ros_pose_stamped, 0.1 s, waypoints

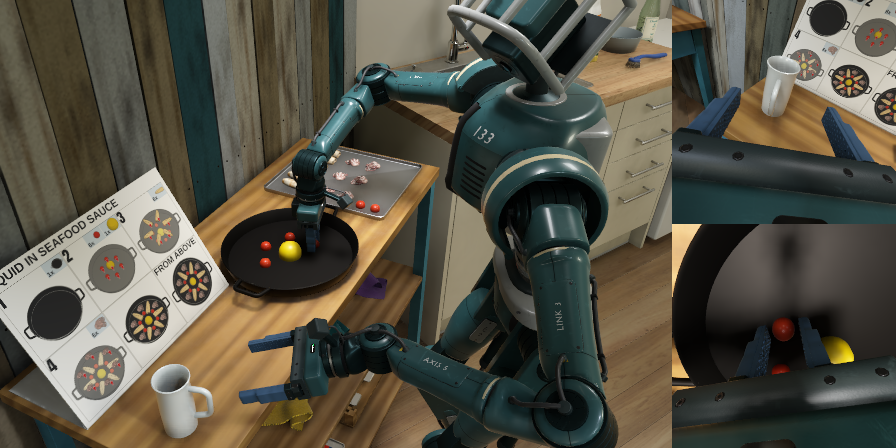R 437 -174 17, -1 0 -100, 13 99 0, 34. L 496 339 135, 97 1 -25, 2 -100 1, 94. Base. Camera 334 1002 871, 3 -83 -56, -100 -4 -1
right_pose: {position: {x: 0.4370, y: -0.1742, z: 0.0172}, orientation: {x: -0.065, y: -0.998, z: 0.002, w: 0.003}}
right_gripper: {position: 0.0340}
left_pose: {position: {x: 0.4959, y: 0.3390, z: 0.1355}, orientation: {x: -0.791, y: -0.011, z: -0.612, w: 0.001}}
left_gripper: {position: 0.0940}
base: {forward: 0.0000, left: 0.0000, turn_left: 0.000}

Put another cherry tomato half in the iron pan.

right_pose: {position: {x: 0.4369, y: -0.1744, z: 0.0172}, orientation: {x: -0.065, y: -0.998, z: 0.002, w: 0.003}}
right_gripper: {position: 0.0357}
left_pose: {position: {x: 0.4953, y: 0.3385, z: 0.1354}, orientation: {x: -0.790, y: -0.008, z: -0.613, w: 0.001}}
base: {forward: 0.0002, left: 0.0004, turn_left: 0.000}
